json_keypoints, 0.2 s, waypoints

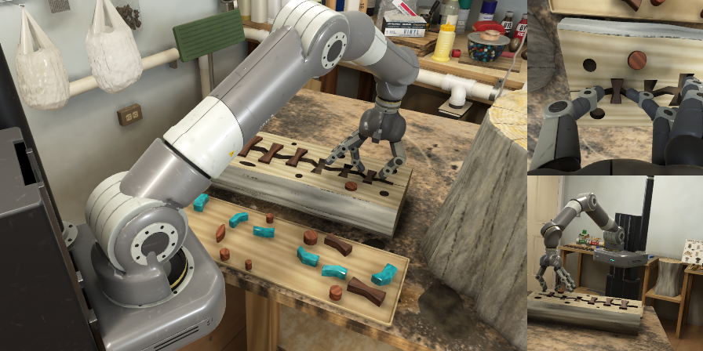R 718 159 153, -5 2 -100, -53 85 4, 37, tips 0 -31 176, 30 113 166, 0 30 178, -30 114 166. Base. Camera -34 -510 794, 43 70 -57, 85 -52 0
{"arm": {"points": [724.0, 157.1, 272.9, 732.7, 134.8, 151.9, 702.3, 183.3, 154.3], "thumb": [0.0, -31.0, 175.7], "index": [30.3, 113.2, 166.2], "middle": [0.0, 29.7, 177.6], "ring": [-30.3, 113.6, 166.3]}, "base": [0.0, 0.0, 0.000]}

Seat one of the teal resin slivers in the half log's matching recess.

{"arm": {"points": [694.0, 107.0, 275.3, 703.5, 83.2, 154.1, 672.9, 136.7, 156.9], "thumb": [0.0, -33.4, 175.6], "index": [30.3, 123.4, 157.8], "middle": [0.0, 31.7, 177.4], "ring": [-30.3, 123.2, 158.5]}}
